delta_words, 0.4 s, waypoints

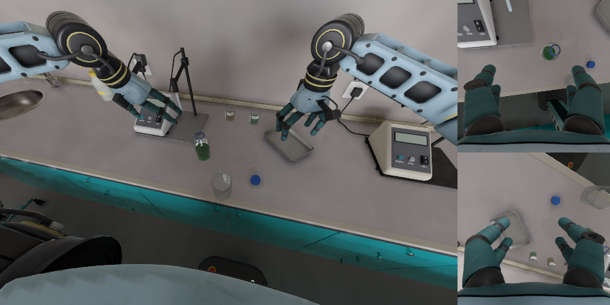R 196 322 336, 1 100 0, -98 1 -22, 73, tips 19 -44 131, 19 46 131, -19 46 131, -19 -46 131. L -216 303 390, 19 93 31, 94 -9 -32, 112, tips 19 66 131, 19 -66 131, -19 -66 131, -19 66 131. Camera 578, 0 79 62, 100 0 0

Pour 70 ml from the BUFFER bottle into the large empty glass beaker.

R left 37 down 84 near 13 ccw 28 tipleft 1 close 14t500506500i500491500m500491500r500509500 L right 27 down 66 near 15 tipaway 20 cw 7 tipright 10
